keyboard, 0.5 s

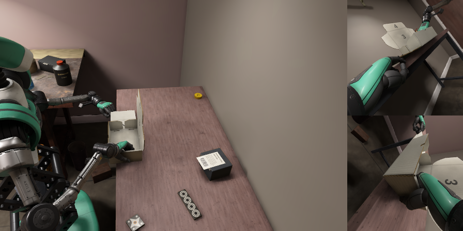R -168 926 794, 55 83 5, -18 6 98, 3, tips 16 37 124, 21 55 123, 5 55 123, -12 55 121, -28 58 109. L -331 996 1173, 55 68 -48, -52 73 45, 0, tips 32 -78 94, 29 -110 121, 5 -40 64, -10 -38 59, -22 -37 54. Base. Camera 1805, 4 63 78, 100 -6 0

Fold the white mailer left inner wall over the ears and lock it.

R> x3 L> d23 r80 s18 i3 e12 j3 index -1 0 0
